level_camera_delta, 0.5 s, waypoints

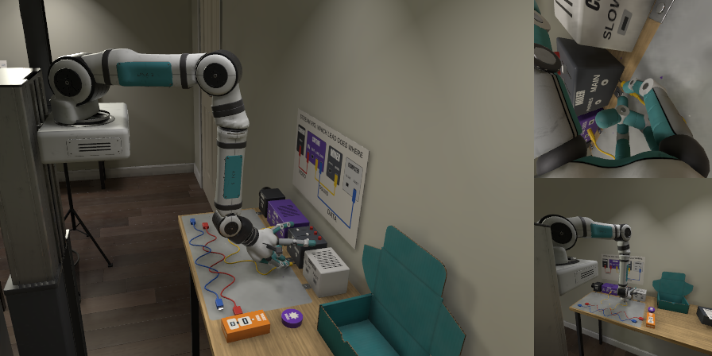R 87 716 1104, 69 66 31, -72 61 32, 90, tips 0 -124 124, 13 -4 146, -12 -17 93, -9 11 146, -110 -36 130. Base. Camera 745, 2 37 93, 100 -5 0

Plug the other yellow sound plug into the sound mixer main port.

R505516502500498500501t500499500i500500500m500500500r500500500l499500499 B500500500
